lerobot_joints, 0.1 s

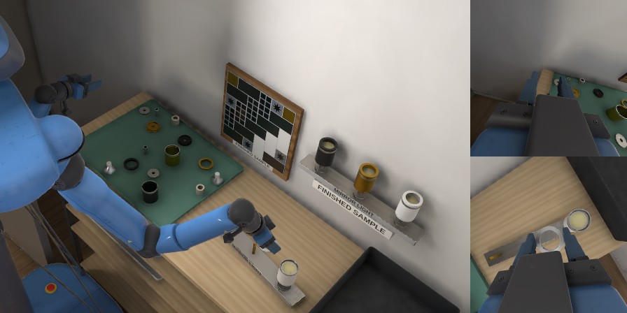R joints 51 30 102 13 -104 -24, 479 -635 181, 46 -21 -86, -37 -93 4, 56. L joints 8 -11 142 1 -60 0, 518 272 233, 94 12 -32, 12 -99 0, 42. Torso joints 680. Base. Camera -368 -1126 1573, 54 42 -73, 68 -73 8
{"right_j1.pos": 51.4, "right_j2.pos": 30.3, "right_j3.pos": 101.6, "right_j4.pos": 13.3, "right_j5.pos": -103.9, "right_j6.pos": -24.0, "right_grip.pos": 60, "left_j1.pos": 7.6, "left_j2.pos": -11.0, "left_j3.pos": 142.4, "left_j4.pos": 0.6, "left_j5.pos": -60.0, "left_j6.pos": -0.2, "left_grip.pos": 44, "t1.pos": 680.4, "forward.pos": 0.0, "left.pos": 0.0, "turn_left.pos": 0.0}

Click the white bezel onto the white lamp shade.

{"right_j1.pos": 53.5, "right_j2.pos": 37.7, "right_j3.pos": 90.0, "right_j4.pos": 11.4, "right_j5.pos": -102.8, "right_j6.pos": -22.0, "right_grip.pos": 47, "left_j1.pos": 7.6, "left_j2.pos": -10.9, "left_j3.pos": 142.4, "left_j4.pos": 0.5, "left_j5.pos": -60.0, "left_j6.pos": -0.2, "left_grip.pos": 44, "t1.pos": 680.4, "forward.pos": 0.0, "left.pos": 0.0, "turn_left.pos": 0.0}
